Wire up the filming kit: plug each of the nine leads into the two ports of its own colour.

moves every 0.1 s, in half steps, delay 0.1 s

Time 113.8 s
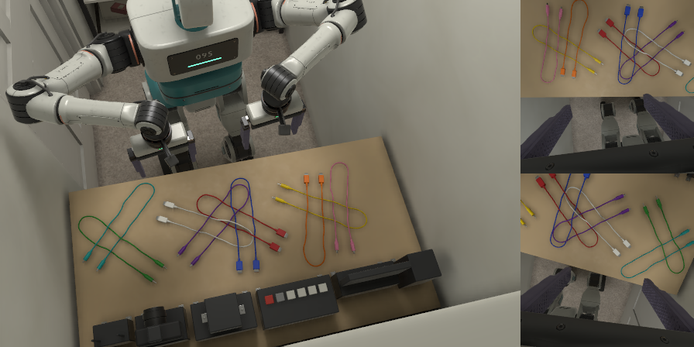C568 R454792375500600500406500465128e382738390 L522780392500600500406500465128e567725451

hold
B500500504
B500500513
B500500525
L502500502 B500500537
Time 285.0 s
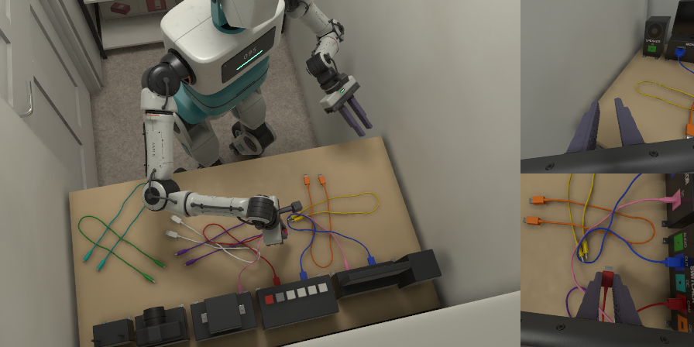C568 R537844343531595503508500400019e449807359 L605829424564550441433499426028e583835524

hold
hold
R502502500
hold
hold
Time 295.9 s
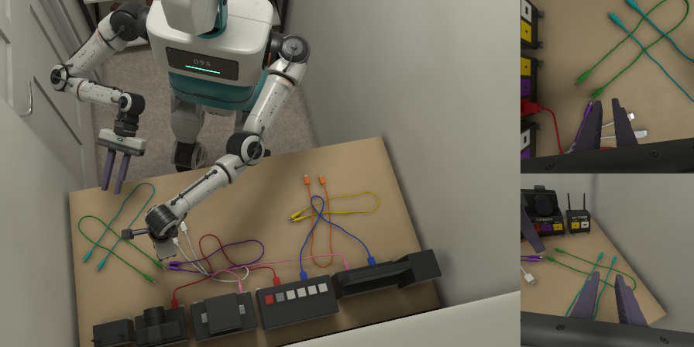C568 R401830373470551419406500534028e363823472 L435842330484599494466500594018e498787384

B500500430
B500500434
R502500500 B500500440
B500500448
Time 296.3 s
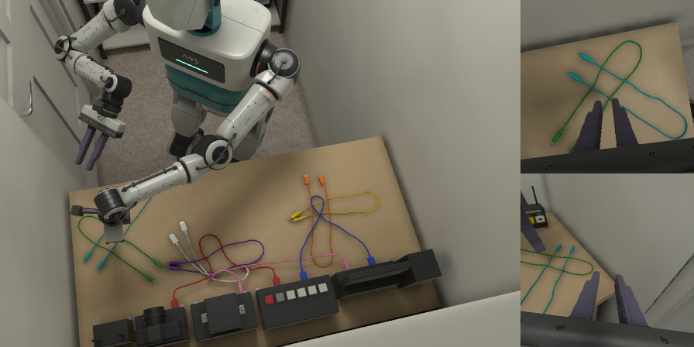C568 R380830393454550427415500553028e364823497 L405842344483599498487500599018e478787383

B500500456
B500500464
R500500498 L502500498 B500500473
B500500482
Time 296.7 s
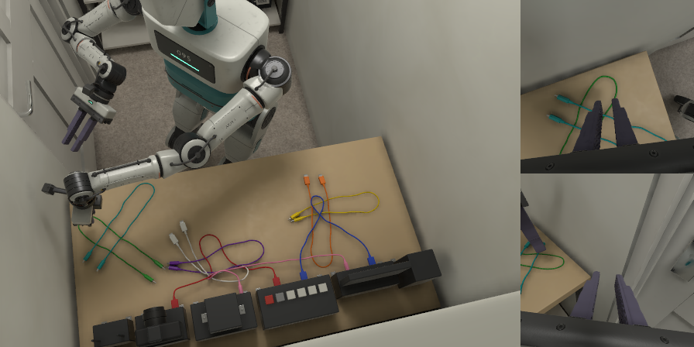C568 R370830407445550433423500564028e367823510 L388842355483598500500500600018e467787385

R502500498 B500500491
L502500500
hold
hold
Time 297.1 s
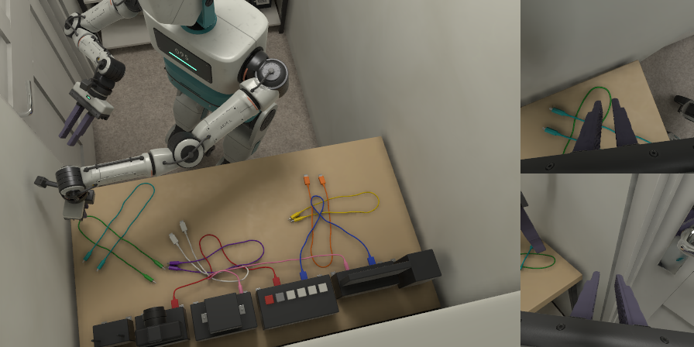C568 R369830409443550435425500566028e367823511 L386842357483598500502500600018e466787384

R500500500
hold
hold
L491506505500496500500
L481516509500494500500
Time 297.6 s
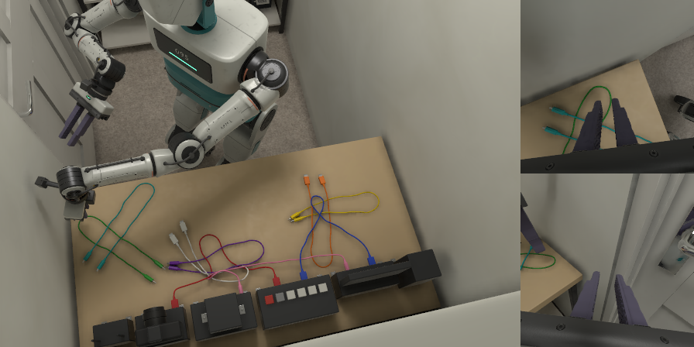C568 R369830409443550435425500566028e367823511 L385843357482598500501500600018e466787385

L481536509500496500500
L489556506500496500500
L494564503
L498562500
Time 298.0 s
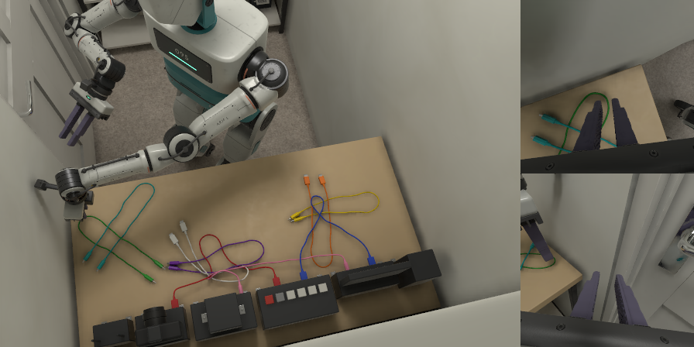C568 R369830409443551435425500566028e367823511 L382853359483598500498499600018e462788390

L500542498
L500524500
hold
hold
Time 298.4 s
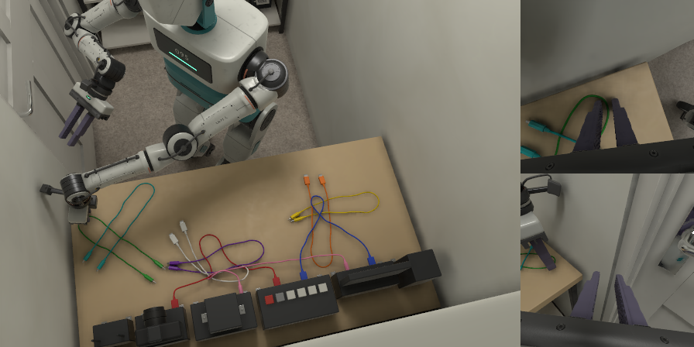C568 R369830409443550435425500566028e367823511 L382860359483598500498500600018e461789391

hold
L500500498500500500482
hold
hold
hold
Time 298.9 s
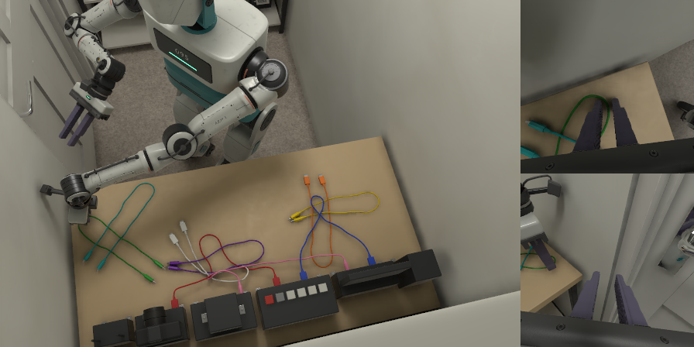C568 R369830409443550435425500566028e367823511 L382860358482598500498500600018e461789392

hold
hold
hold
hold
L500488502500502500500
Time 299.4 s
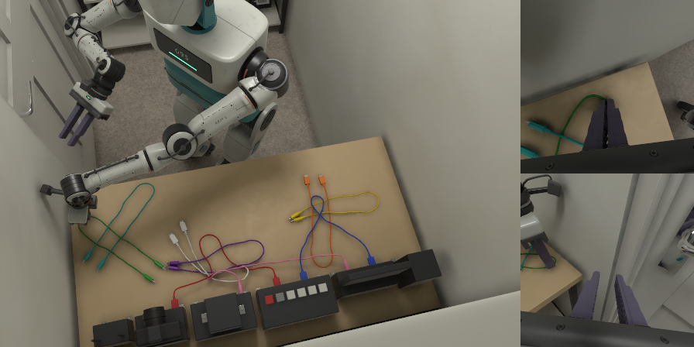C568 R369830409443550435425500566028e367823511 L382859358482598500498500600003e461789392

L502472502500506500500
L510444497499510504500
L517420490499512508500
L531412476502510512500
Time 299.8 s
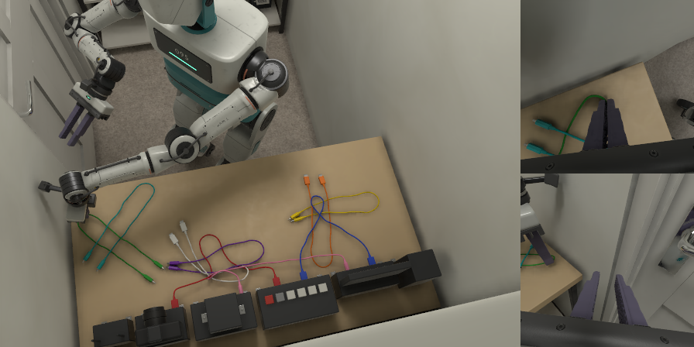C568 R369830409443550435425500566028e367823511 L383850358480598500503501600003e467792385

L540412464504510516500
L547412455505508520500
L549412455503508520500e564500449
L547414457503506520500e558490454
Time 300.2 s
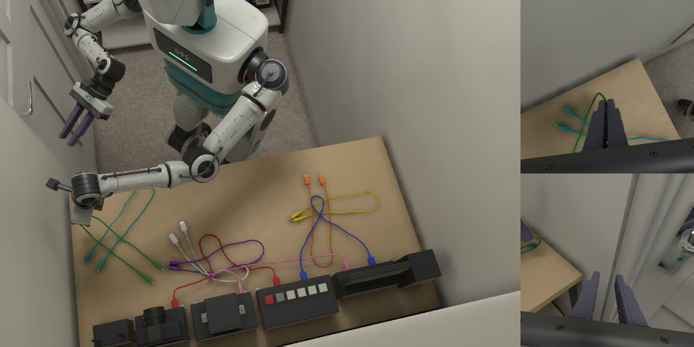C568 R369830409443550435425500566028e367823511 L392831350467595503510500600003e481794373

L541416460504506518500
L536416465504506516500
L530414470502508516500
L529408472502508516500
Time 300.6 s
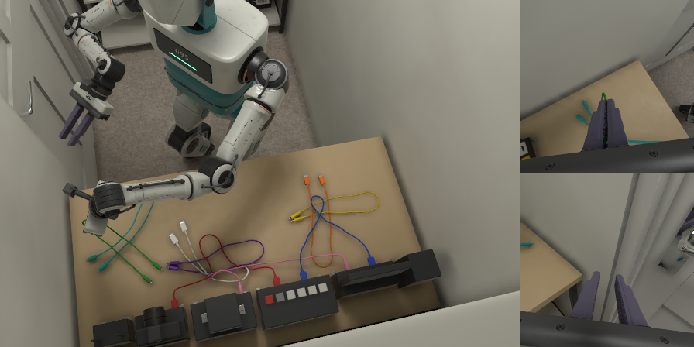C568 R369830409443550435425500566028e367823511 L401812342455589507515500599003e490789366

L529400474502506516500
L529396474504506514500
L527394474504508514500
L527394474504508516500
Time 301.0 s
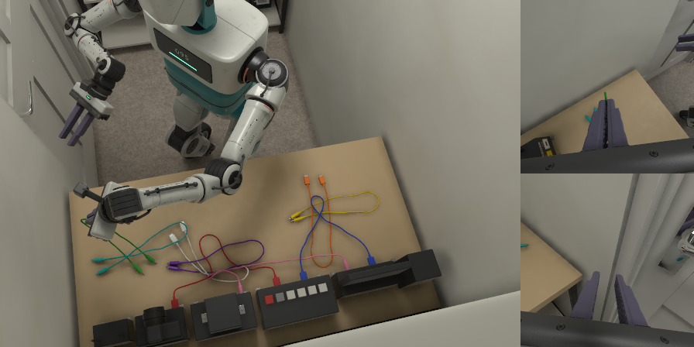C568 R369830409443550435425500566028e367823511 L408790336446583512521500598003e492777363

L529396474502506516500
L527404476502506514500
L521418479504506512500
L514446484503504510500
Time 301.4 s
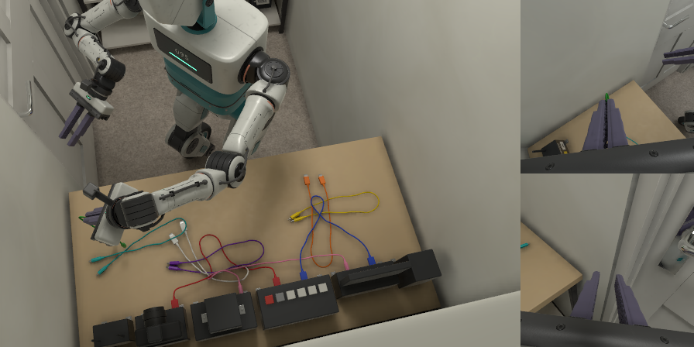C568 R369830409443550435425500566028e367823511 L414768331438576517526500597003e494761364

L510472483501500508500
L509490460502494512500
L510498438505490520500
L513510428505490524500
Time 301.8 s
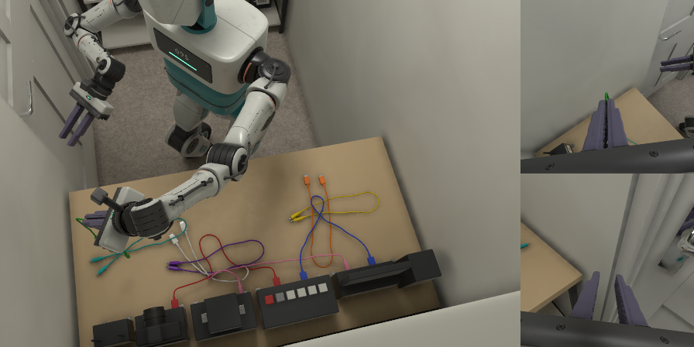C568 R369830409443550435425500566028e367823511 L416762324431570518525500597003e497758363

L517526429505490524500
L517552459502496512500
L520576495500502500500
L526586531499508492500
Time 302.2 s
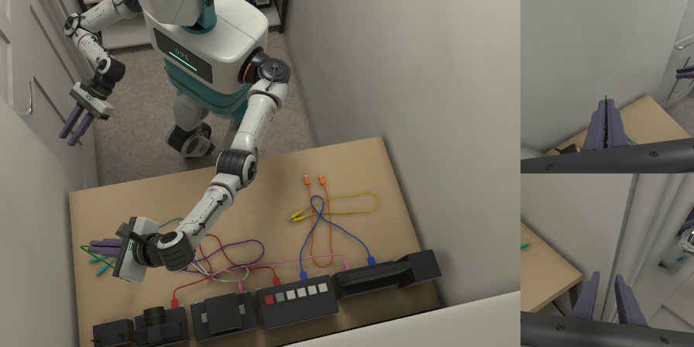C568 R369830409443551435425500566028e367823511 L420770313422561516521500598003e502769360

L535588552496512488500
L545580569496512484500e550592497
L553570578498512484500e563578502
L556566583498514484500e577556502
